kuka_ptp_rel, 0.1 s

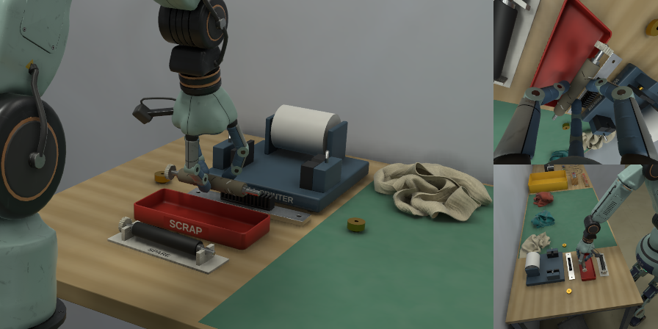R joints 16 14 121 5 23 -2, 414 -131 77, 20 -8 -98, 93 -30 22, 29, tips 0 -19 149, 22 14 147, -19 13 147. Torso joints 209. Base. Camera -737 -372 519, 93 15 -34, 17 -98 4

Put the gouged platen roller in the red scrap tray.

PTP_REL {A1 -0.10, A2 -0.12, A3 0.51, A4 0.16, A5 0.07, A6 -0.04}
GRIP(14.4)
